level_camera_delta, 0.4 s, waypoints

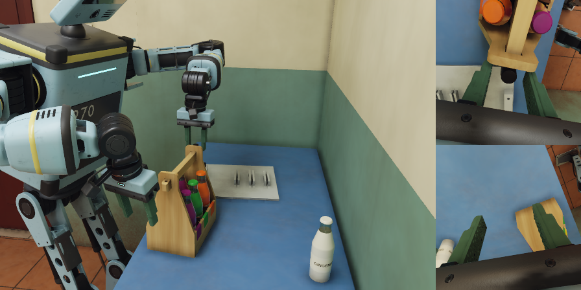R -166 444 735, 12 97 22, -88 0 48, 60. L -66 444 1168, 0 100 1, -96 0 27, 40. Base. Camera 697, 0 35 94, 100 -1 0

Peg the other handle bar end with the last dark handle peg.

R500500500 L500490501500500500502 B500500500
